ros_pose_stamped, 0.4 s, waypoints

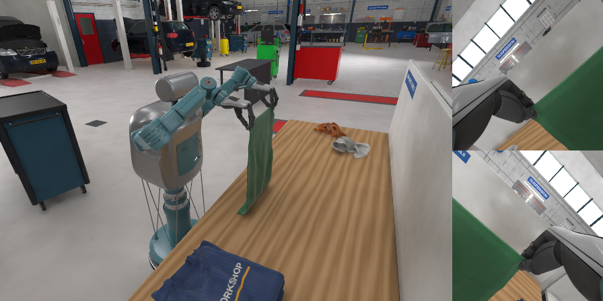R 555 -136 1259, 41 0 -91, 91 -1 41, 0, tips 13 37 125, 22 48 125, 4 49 126. L 559 131 1258, 41 0 -91, -91 1 -41, 0, tips 15 -40 125, 22 -52 126, 5 -48 124. Base. Camera 906 -1002 1623, -42 79 -45, 89 46 -3
right_pose: {position: {x: 0.5552, y: -0.1360, z: 1.2587}, orientation: {x: 0.696, y: 0.686, z: 0.149, w: 0.149}}
right_gripper: {position: 0.0000}
right_thumb: {thumb_x: 0.0130, thumb_y: 0.0375, thumb_z: 0.1252}
right_index: {index_x: 0.0216, index_y: 0.0484, index_z: 0.1251}
right_middle: {middle_x: 0.0036, middle_y: 0.0489, middle_z: 0.1259}
left_pose: {position: {x: 0.5587, y: 0.1313, z: 1.2580}, orientation: {x: -0.689, y: 0.694, z: -0.150, w: 0.149}}
left_gripper: {position: 0.0000}
left_thumb: {thumb_x: 0.0150, thumb_y: -0.0396, thumb_z: 0.1250}
left_index: {index_x: 0.0217, index_y: -0.0520, index_z: 0.1262}
left_middle: {middle_x: 0.0046, middle_y: -0.0476, middle_z: 0.1238}
base: {forward: 0.0000, left: 0.0000, turn_left: 0.000}

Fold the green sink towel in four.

right_pose: {position: {x: 0.5971, y: -0.1365, z: 1.2229}, orientation: {x: 0.698, y: 0.689, z: 0.137, w: 0.140}}
right_thumb: {thumb_x: 0.0201, thumb_y: 0.0797, thumb_z: 0.1023}
right_index: {index_x: 0.0171, index_y: 0.0230, index_z: 0.1111}
right_middle: {middle_x: 0.0055, middle_y: 0.0347, middle_z: 0.1175}
left_pose: {position: {x: 0.6001, y: 0.1318, z: 1.2218}, orientation: {x: -0.691, y: 0.696, z: -0.138, w: 0.139}}
left_thumb: {thumb_x: 0.0208, thumb_y: -0.0793, thumb_z: 0.1032}
left_index: {index_x: 0.0180, index_y: -0.0233, index_z: 0.1112}
left_middle: {middle_x: 0.0051, middle_y: -0.0386, middle_z: 0.1177}
base: {forward: 0.0000, left: 0.0002, turn_left: 0.000}
